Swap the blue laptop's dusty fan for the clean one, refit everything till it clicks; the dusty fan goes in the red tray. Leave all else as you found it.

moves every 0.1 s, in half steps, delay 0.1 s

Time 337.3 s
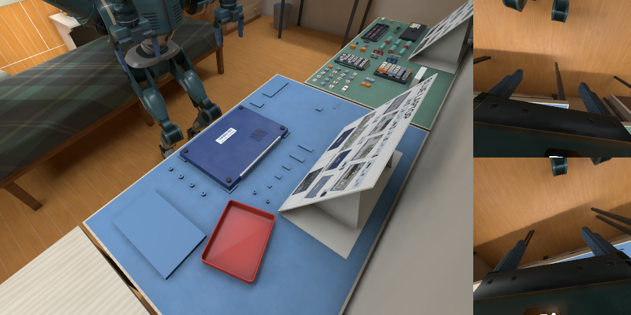C549 R419598448500600500575501566110e345536460 L492611514500600500575500566110e526568581

hold
B501499500
B502497501
B505494501
B507491501
B510488502
B512484503
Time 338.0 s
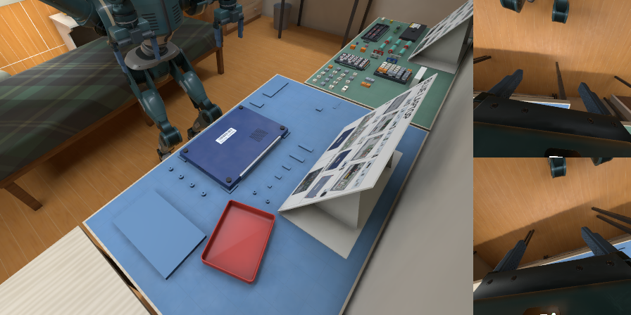C549 R419598444500600500575501566110e345536455 L491611511500600500575500566110e525568577

B514481503
B516479504
B518477504
B521474505
B522472505
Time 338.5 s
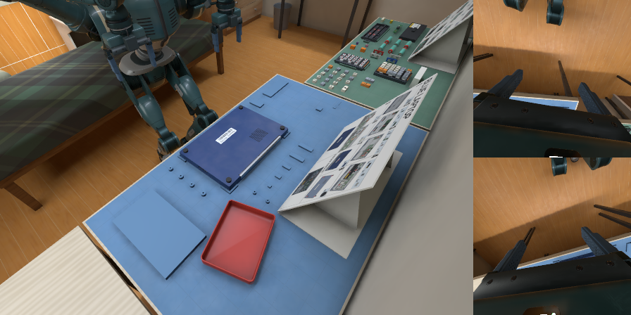C549 R418598431500600500574501567110e344536440 L489611499500600499574500567110e522568564

B524470505
B525468505
B527466506
B528464507
B529463507
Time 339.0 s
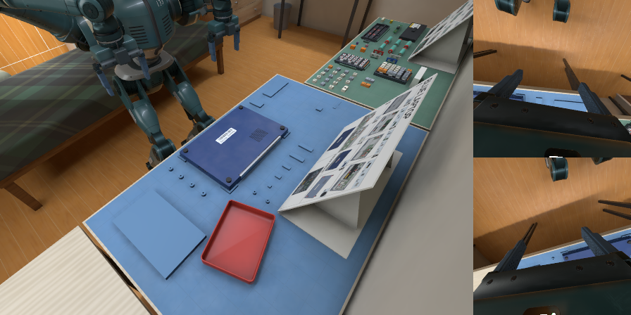C549 R417598413500600500573501569110e343536422 L487611482500600500573500568110e519568549

B530461507
B531461507
B531460507
B532460507
B532460507
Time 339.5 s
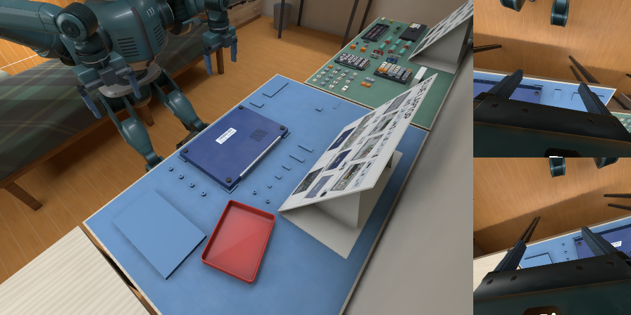C549 R416598385500600500571501571110e342536389 L484611456500600500571500571110e514568522

B532460507
B531460507
B531460507
B530461507
B530462506
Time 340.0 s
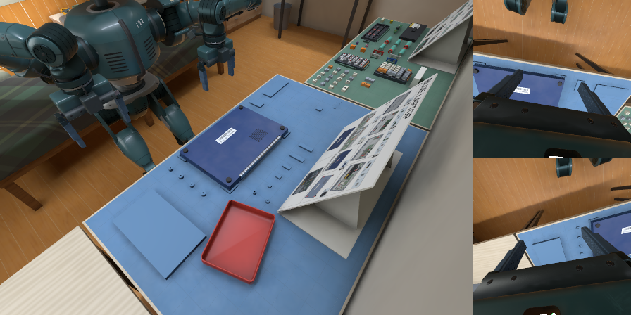C549 R416598359500600500569500573110e341536362 L482611431500600500569500572110e510568499

B529464506
B528465506
B526467506
B524468506
B523471505
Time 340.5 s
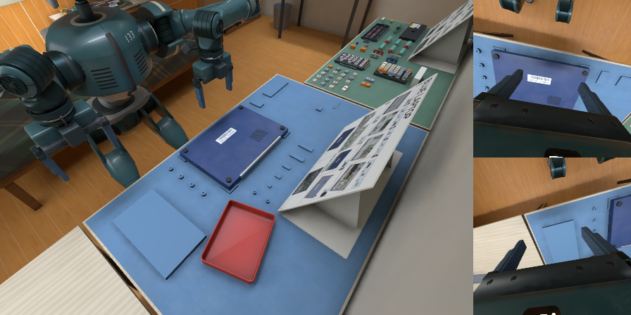C549 R417599335500600500567500574110e342536337 L481611410500600500567500574110e507568478

B522473505
B520475504
B517477504
B515480504
B513483503
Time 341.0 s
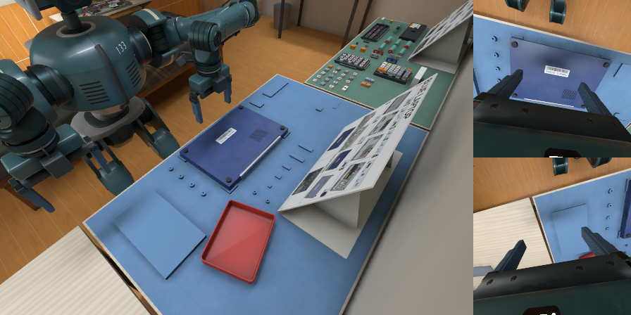C549 R417599319500600500566500575110e343536320 L480611394500600500566500575110e506568464

B511486502
B508489502
B506492502
B504496501
hold
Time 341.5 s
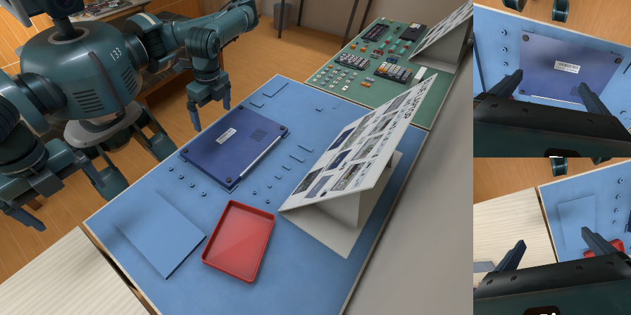C549 R418598311500600500565500576110e343536313 L480611387500600500566500576110e505568458

hold
hold
hold
hold
hold
L496500499498498503500
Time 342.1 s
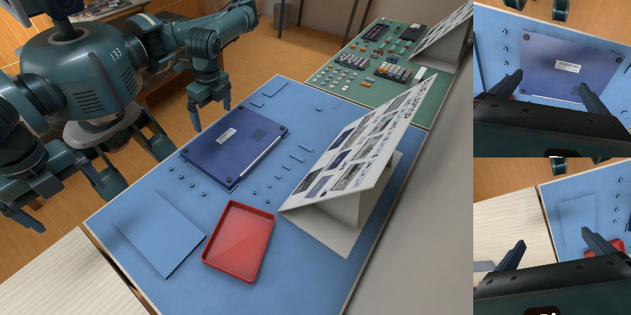C549 R418598311500600500565500576110e343536313 L480611387500600500566500576110e505568458

L488500496497496508500
L480500493494496511500e499498504
L471500489493494517500e500496507
L462498487489490522500e499498512
L453496486488486526500e501502516
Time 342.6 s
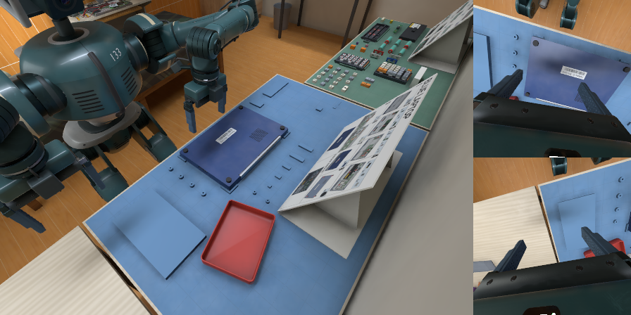C549 R418598311500600500565500576110e343536313 L474611385488599493560513579110e505568459

L449490482486482532500e500500517
L444482478485480537500e500500520
L441476476485476541500e499500522
L436468472484472548500e499504522
L437456471485468554500e498502526
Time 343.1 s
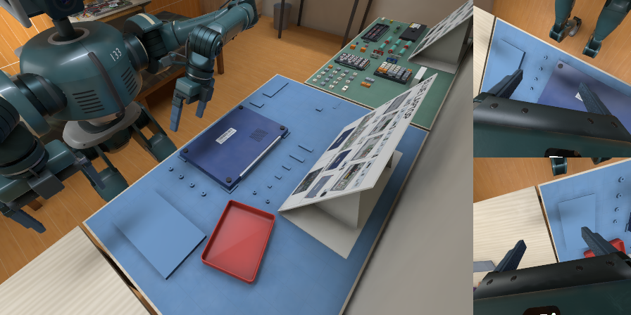C549 R418598311500600500565500576110e343536313 L459606379458587475534540585110e505568464

L441444466487464558500e498502526
L449432462489460562500e498504526
L458422459490456567500e497504528
L474414458492452571500e496502532
L492408457494448575500e495504534
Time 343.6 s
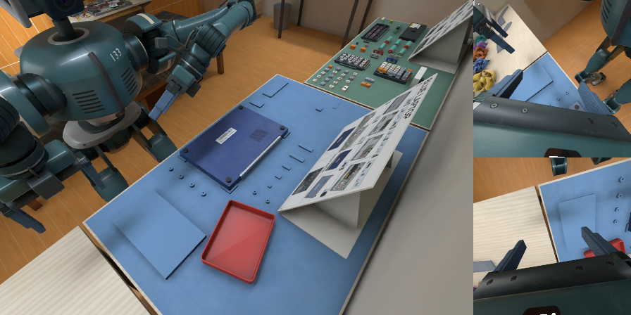C549 R418598311500600500565500576110e343536313 L447588370432551447473550582110e504568471

L515406456498446580500e495508534
L536408457501442583500e493506532
L563414459505440588500e493508532
L587426467508438593500e492508534
L612440473512436598500
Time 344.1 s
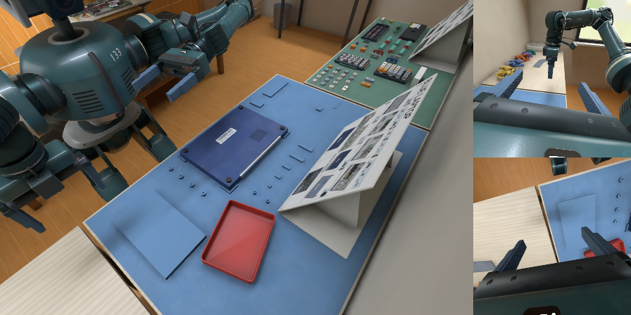C549 R418598311500600500565500576110e343536313 L459565359450504413413500550110e503570480

L631460485514434602500
L646484498514434610500
L655510515514432615500
L656536531514432620500
L648558549510430622500
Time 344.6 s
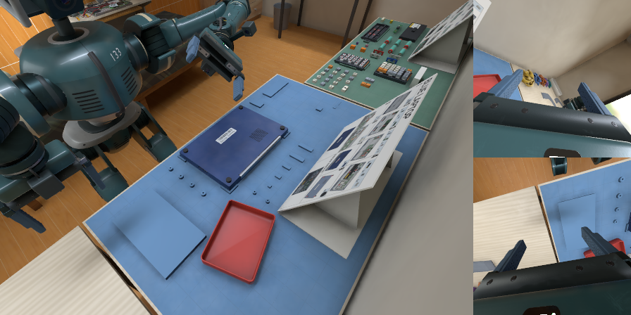C549 R418598311500600500565500576110e343536313 L497563360513498401448415495110e500571489

L634580567507428622500
L613596583506426619500e487508528
L586606596504424615500e486504529
L558610603503424607500e487506525
L530612607505424601500e488508523
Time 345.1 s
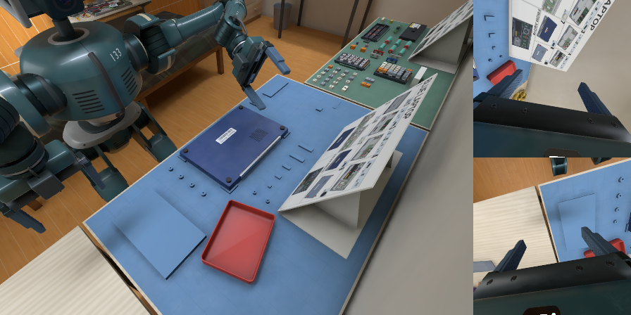C549 R418598311500600500565500576110e343536313 L524588382553543427557418493110e496574497

L506606609508426593500e487506520
L486594607511428583500
L470580602515432573500
L456568597517438567500
L449554589519444559500
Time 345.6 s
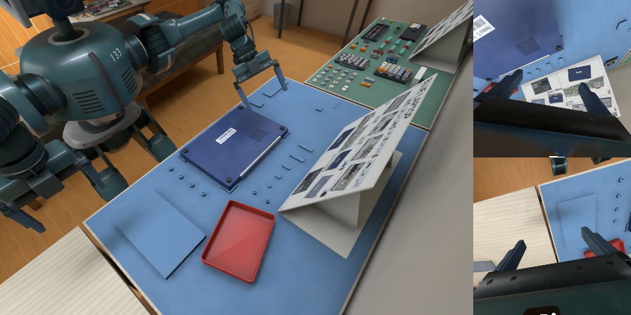C549 R418598311500600500565500576110e343537313 L519612409539586466589475538110e493577502

L446542580519450551500
L446530570520456544500
L450522560520462537500
L458514551517470530500
L465508541515476523500
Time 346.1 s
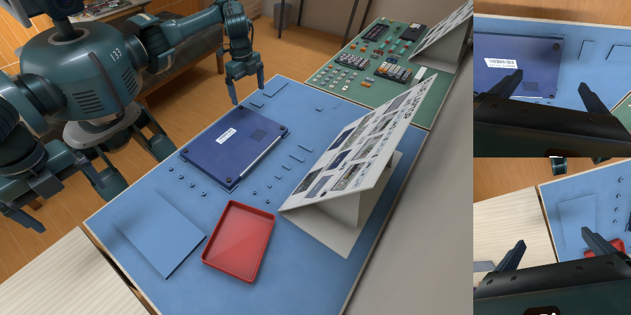C549 R418598311500600500565500576110e343537313 L506620428511599492573498568110e491579506

L471504533513480520500
L478502523509486514500
L488500513507492508500
L495500506
L499500502502500501500
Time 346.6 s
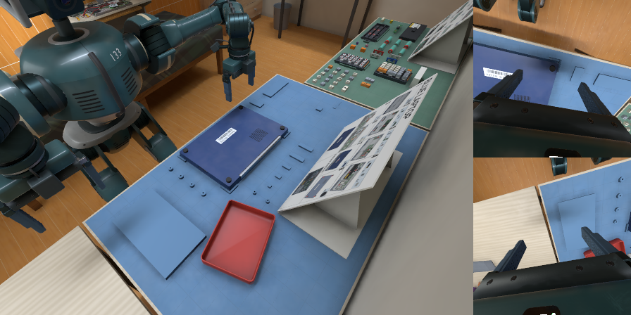C549 R418598311500600500565500576110e343536313 L501620433500600500565500576110e490580507

hold
hold
hold
R497500498500502500500
R492498494500504500500
R486496489500508500500
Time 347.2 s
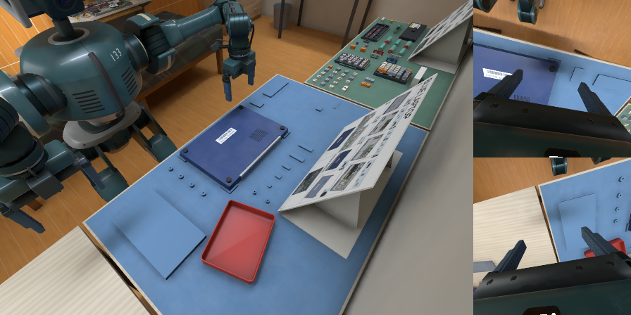C549 R417598311500600500566500575110e342537313 L501620433500600500565500576110e490580506

R477494483498512499500
R471492479500516497500e468502506
R463492475501518498500e463502510
R456492475501522498500e457506508 Le497494500
R452494474501526498500e451512509
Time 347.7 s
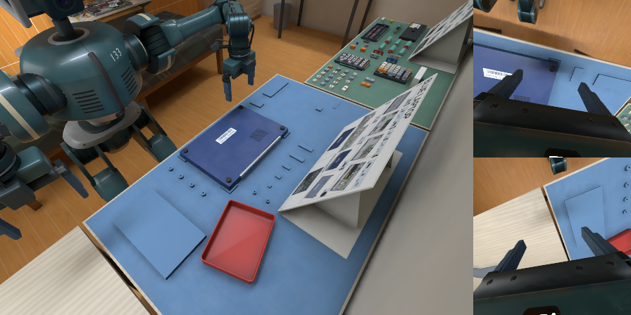C549 R409596305501600500577499564110e333538315 L501620433500600500565500576110e490579507

R446496475502528497500e446518510
R444500478505528496500e443524510
R443504480508530496500e441530509
R442508484511530496500e442536507
R443514490514530495500e442544507
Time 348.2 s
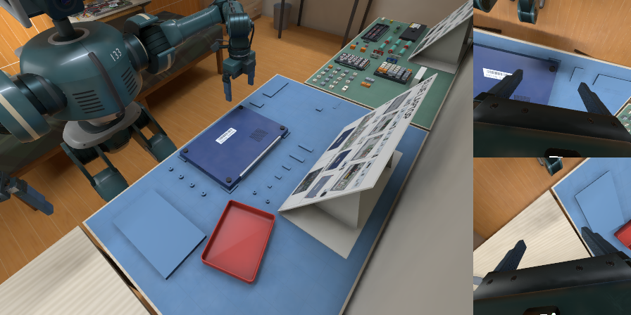C549 R394597300506600505591492541110e318545317 L501620433500600500565500576110e490579507

R448520496514528495500e446550505
R457526501516526495500e452556502
R468530506519522494500
R480536510522520491500
R495538514521514488500e475582487
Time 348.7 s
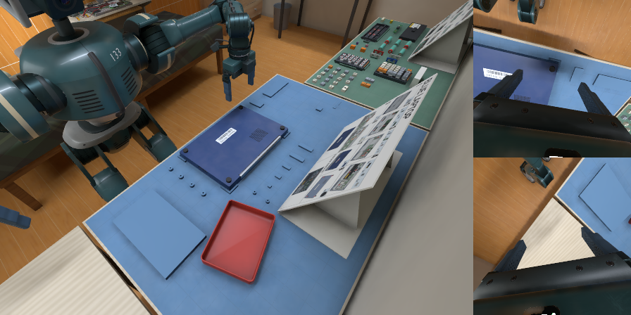C549 R384603300514597517597482519110e307558318 L501620433500600500565500576110e490579507

R511538516521510485500e487590480
R531536515519504484500e502590474
R551534518519498481500e521588465
R569530521515492479500e537584463
R584524525514488478500e551578458
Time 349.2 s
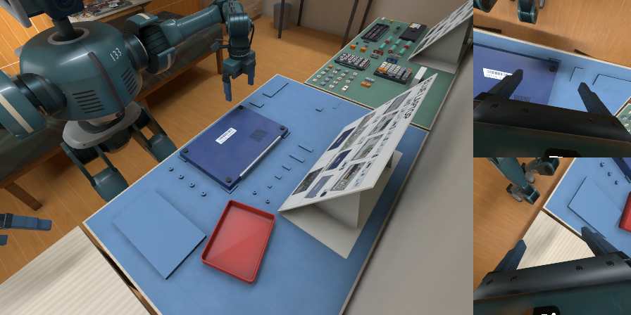C549 R393613304531588535592463510110e308585310 L501620433500600500565500576110e490579507

R593516532511484478500e565566459
R600506539507480480500e578550458
R600500546503478485500e587534460
R598494552500478487500e593522465
R594490557496476489500e595508469
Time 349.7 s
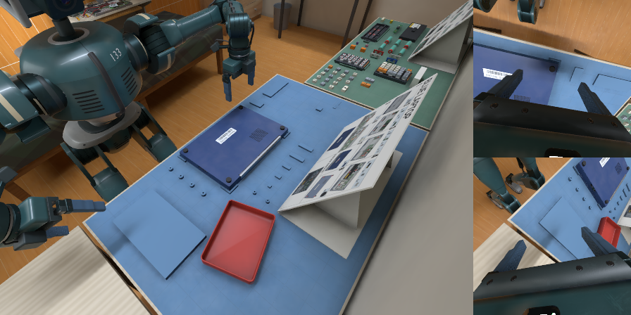C549 R419615315537581546583449523110e329597299 L501620433500600500565500576110e490579507

R588486563493476490500e593494475
R580484564489476492500e594482480
R571486562486476495500e588472485
R563488559485478497500e586464491
R553488556484480498500e577460497
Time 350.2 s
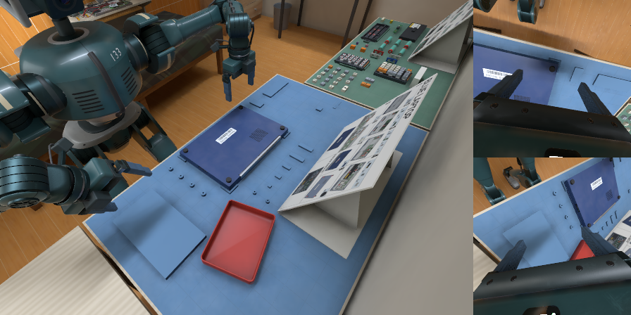C549 R439612331531584545572449546110e354592294 L501620433500600500565500576110e490579507

R546490552481482499500e570456499 L500500500
R538492546481484499500e561456505
R533496539481486499500e556458509
R528496533483488500500e547460510
R523498527486490499500e539462511
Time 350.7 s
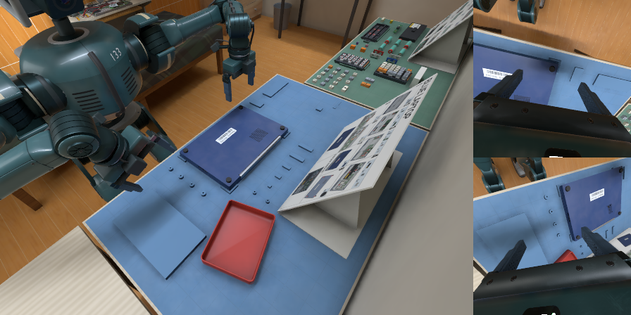C549 R450610342525591534564458564110e370581296 L501620433500600500565500576110e490579507

R516498522487492500500e530470510
R513498517488494499500e521474508
R509500512491496498500e515482506
R505500506496498499500e509488504
hold
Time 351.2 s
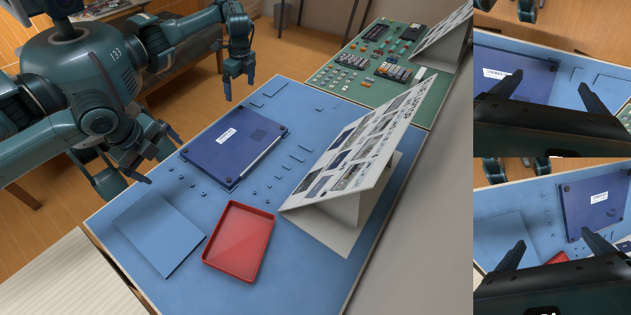C549 R453610346523593527561464571110e376575298 L501620433500600500565500576110e490579507

hold
R503498502500500500460 L500506500500500500460
R519490521501500498460 L500530500500500500460
R540482544502500497460 L500554500500500500460
R558484566506500495460 L502560501500500500460
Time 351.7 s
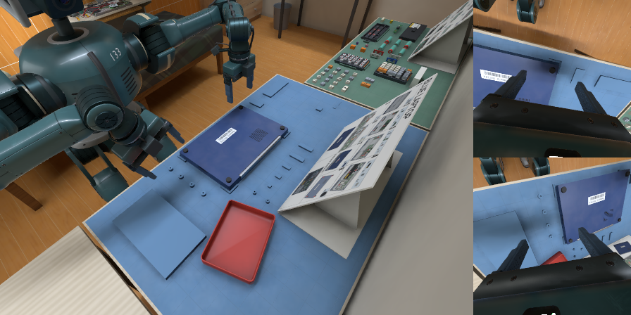C549 R457608351524593528561463570091e381573299 L501626433500600500565500576088e490580507

R569490578508498493460 L502548501500500500460
R574496582508498493460 L500528500500500500460
R575498583508500493460 L500510500498500499460
R573500583508500493467e572494551
R573502583508500493500
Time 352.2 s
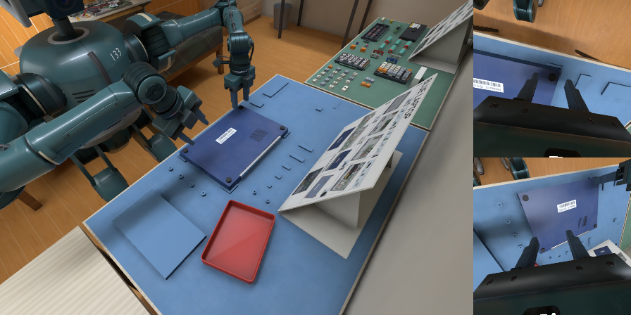C549 R476607372529590534558455568046e401572311 L501633433500600500565500576043e490582508

R574506582508500493500
R574514582508500493500
R571528579508500493500
R565544573508502493500
R550568554509502492500
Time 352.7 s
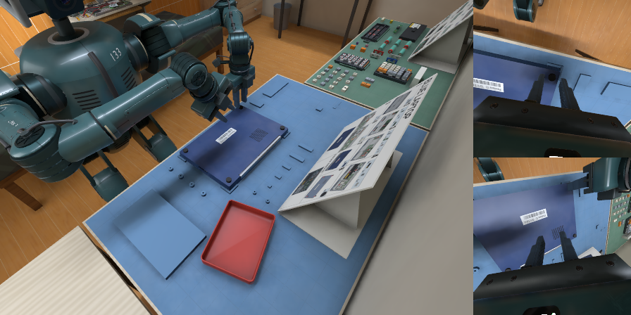C549 R495612393533586540556448565031e418576327 L501633433500600500565500576030e490582508

R534586538509500492500
R520578520
R510556513504500495500
R504530505502500497500
hold
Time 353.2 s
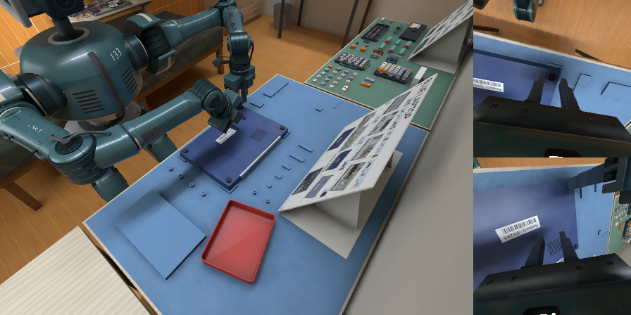C549 R501629398537582543553443563031e421587330 L501633433500600500565500576030e490582508

hold
hold
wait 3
R504520491 L500510500
R506540485 L501520498
R506542489 L501522498
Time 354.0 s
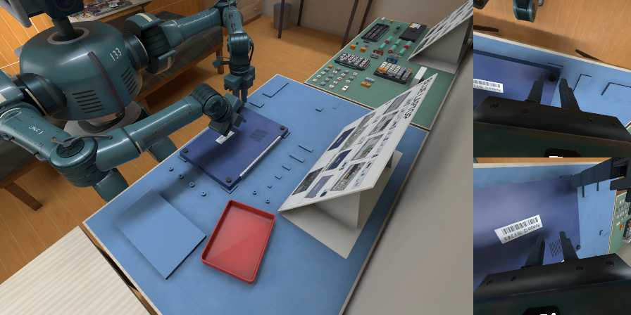C549 R501633397537582543553443563031e420589330 L501635433500600500565500576030e490582508

R504528498 L500516500
R502520501
hold
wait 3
L503502500
hold
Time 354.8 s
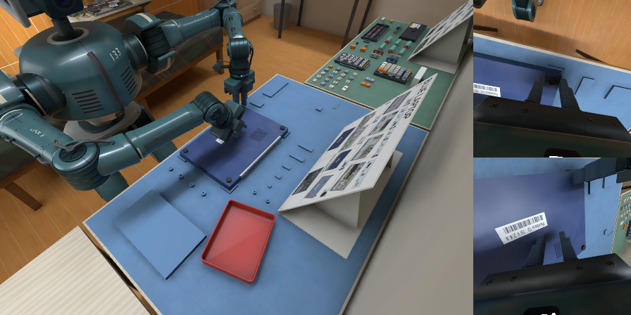C549 R502635396537582544553443563029e420590330 L501637433501600500565500576030e490583508

L504502501
hold
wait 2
L501502498499500502470
hold
hold
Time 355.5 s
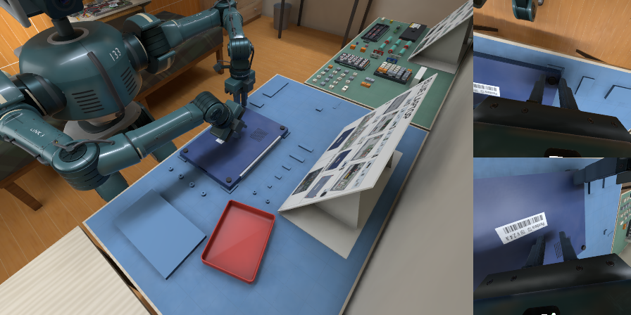C549 R502635396537582543553443563029e420590330 L501637433500600499565501576018e490583508

L502500501
hold
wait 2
L502496501
L502484501
L503466500
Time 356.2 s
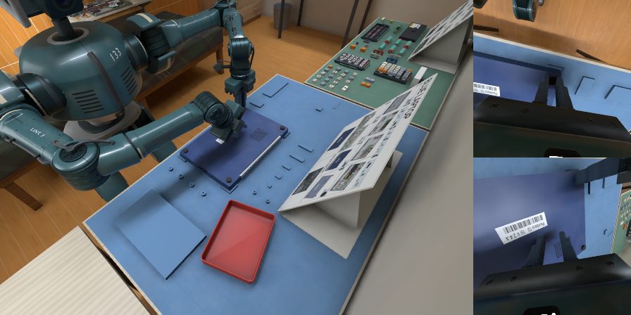C549 R502635396537582543553443563029e420590330 L501635433500600499565501576015e489583508

R502506501 L492464487
R502486501 L477470468
R490472487 L458480449e529462454
R464466461 L444488431
R442476434 L435494422
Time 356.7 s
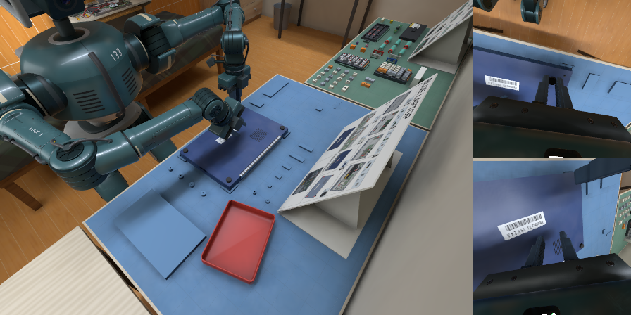C549 R500631394537582543553443563031e420589329 L495629426500600500565500576015e493578503

R430488423e432488420 L432498420
R423494419 L432498420
R421496415 L432500420
R423498416 L433500418
R423500416 L435502420e510468388
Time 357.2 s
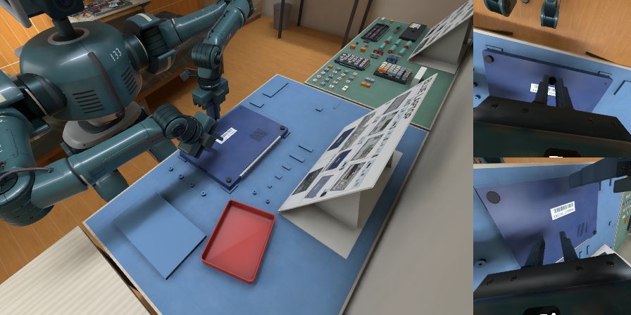C549 R479628372538582543553443562031e397587306 L476628403501600500565499576015e503565472

R422500417 L434502421e502470390
R421500415 L432502420e495476389
R421502415 L432502420e488484389
R421502415499500502500 L434504421499500502500e480488393
R422500417 L435506422e472492397
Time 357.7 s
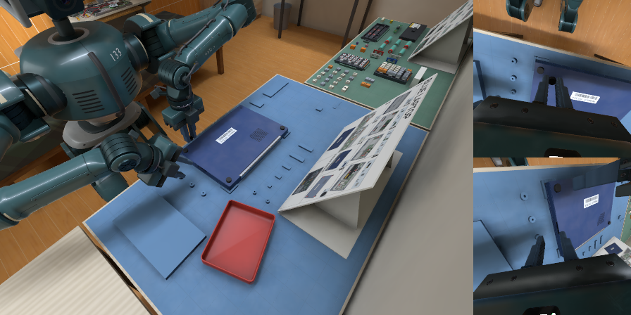C549 R460628352537582544553442562031e375589297 L460629384501600500565499576015e502560447

R422500417 L435514422e466500398
R433502426 L444522434e469508415
R447502441 L462526454e477512441
R467502463 L481522476e488510469
R486500485 L493512492
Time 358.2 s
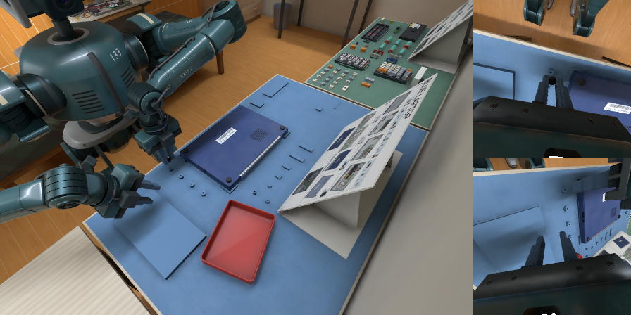C549 R442628333537582544553443562031e349589294 L446634367500600500565500576015e494561422

hold
hold
hold
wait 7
L498500499
hold
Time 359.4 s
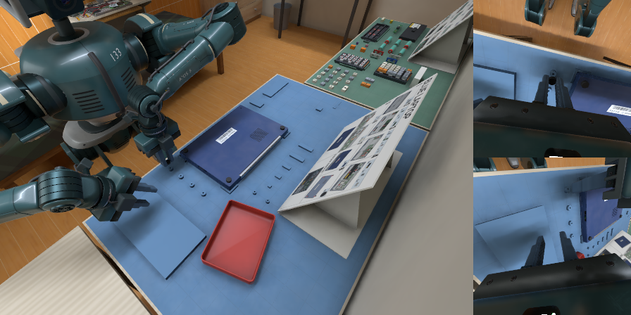C549 R441628333537582544553443563031e348589294 L446634367500600500565500576015e494561422

hold
hold
L500516503
L502530504
L500528503
L500518500
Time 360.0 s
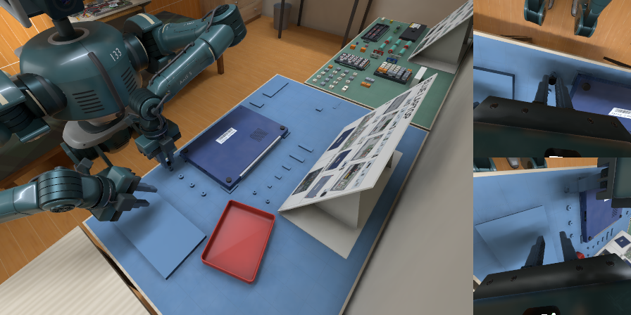C549 R441628333537582544553443563031e348589294 L446638368500600500565500576015e494563421

L500516500
L499516502
hold
L500504500
hold
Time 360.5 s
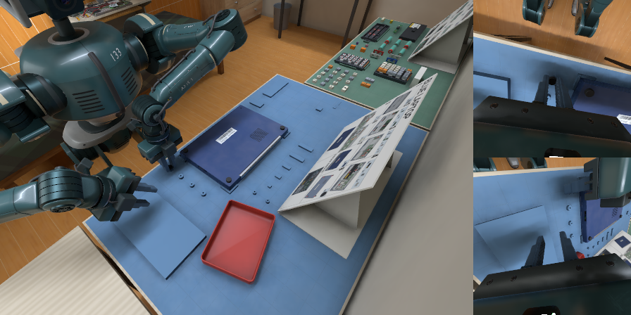C549 R441628333537582544553443563031e348589294 L446641368500600500565500576015e494564421

hold
L500504500502502501516
hold
L500500500500500500500
hold
L500492500
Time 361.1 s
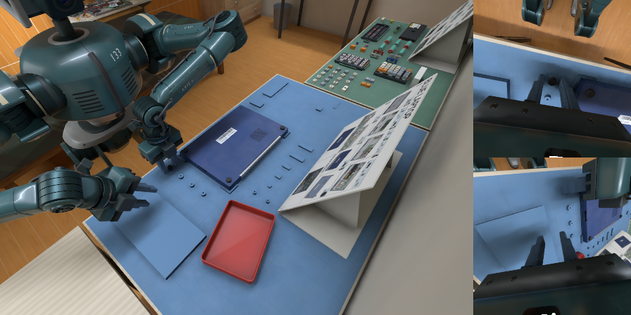C549 R441628333537582544553443563031e348589294 L446642368500600500565500576031e494565421

L500482500
L509468502
L521454508
R510496510 L544454518
R526486529 L571468528e528488570
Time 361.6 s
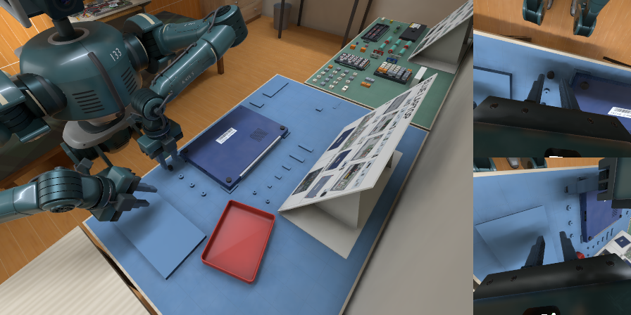C549 R442628333537582544553443562031e349589294 L449634369500600500565500576031e496561427

R546484549 L593484536500500500500e531498583
R561488565 L597492540e529506586
R567496574 L597496540e524512582
R569498576 L597498540e519514576
R569498576 L597498540e514514572
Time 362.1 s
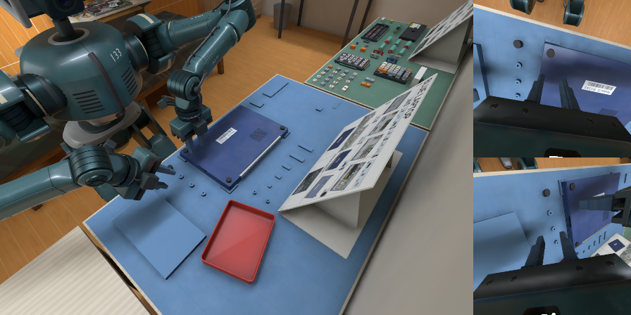C549 R456625348537582543553443563031e370587295 L473630378499600500565501576031e503563448

R570498577 L597500540
R570498577 L597500540
R569500576501500498500e589492538 L597502540
R569500576e586488546 L597502540
R570500577 L597502540
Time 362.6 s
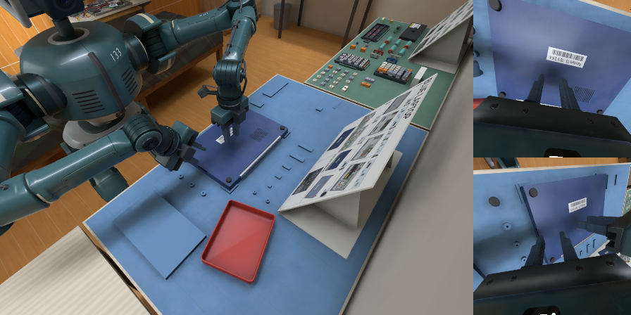C549 R475625368537582544553443563031e395585305 L498630389499600499565501576031e505567465

R569502576 L597502540501500498500
R569502576 L596502539
R570504574 L596504539
R570508574 L597506540e499506512
R560514564 L584510535
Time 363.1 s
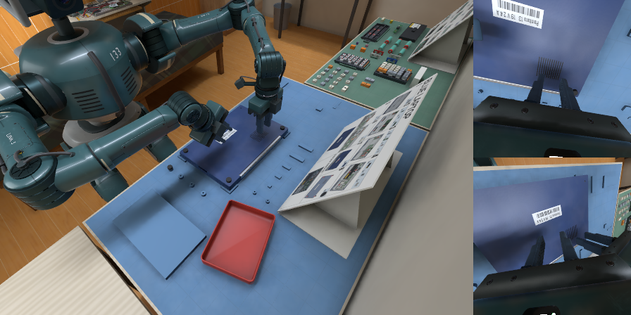C549 R494626388537582543553443563031e415585322 L524630399499600500565501576031e505571472

R543520546 L563512526
R524516525 L535512516
R510510510 L514506505
R502502501 L503502500
hold
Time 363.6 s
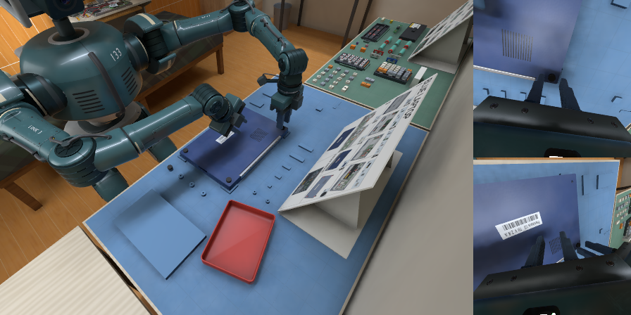C549 R502630396537582543553443563031e420587330 L536633404499600499565501576031e505573472

hold
hold
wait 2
R503520500 L498510499
R504538501 L500520497
R503540502 L501524498
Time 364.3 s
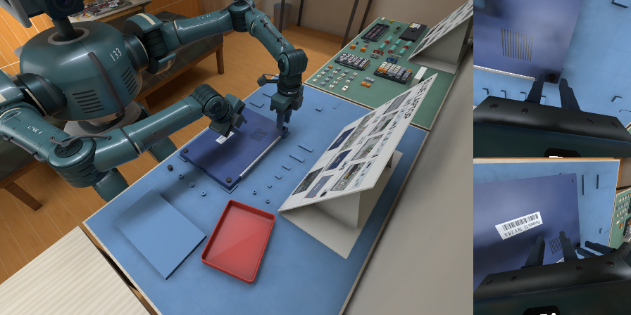C549 R502632396537582543553443563031e421589330 L536634403500600499565501576031e505573472

R500526503 L500516500
R500520503 L500508500
hold
hold
hold
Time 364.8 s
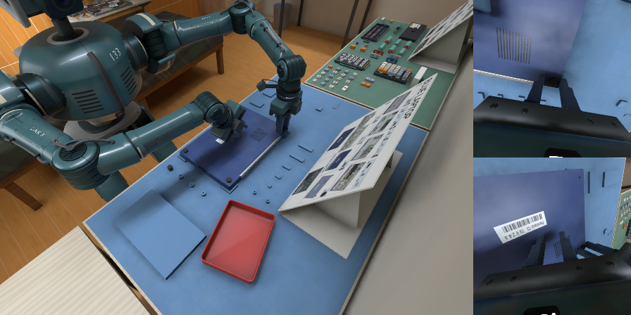C549 R502635396538582543553443563029e421590330 L536637403500600500565500576031e505574472

L500502500500500500470
hold
hold
hold
hold
hold
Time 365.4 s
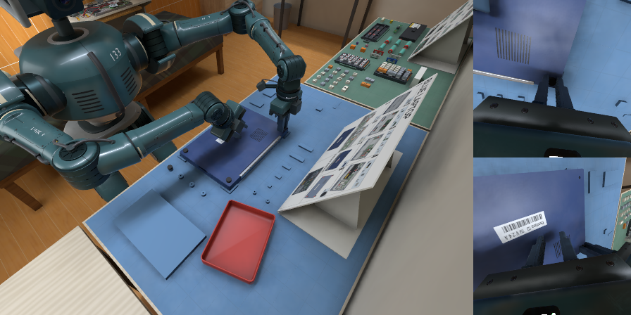C549 R502635396538582543553443563029e421590330 L536637403500600500565500576015e505574472

L501500498
L501496498
L501484498
L501470498
R500506503 L490464490
R500486503 L469470477
R488472489 L445480460e500482480
